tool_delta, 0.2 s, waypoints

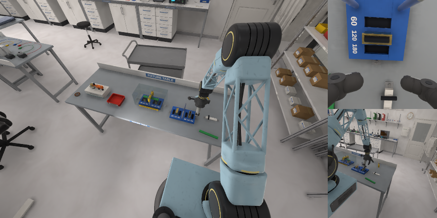R 290 847 607, 2 100 3, 29 -3 96, 53, tips 0 -39 162, 30 124 157, 0 37 164, -30 125 157. Base. Camera 963, 0 81 59, 100 0 0

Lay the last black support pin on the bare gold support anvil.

R443511510500500500501t500500500m500500500r500500500 B500500500
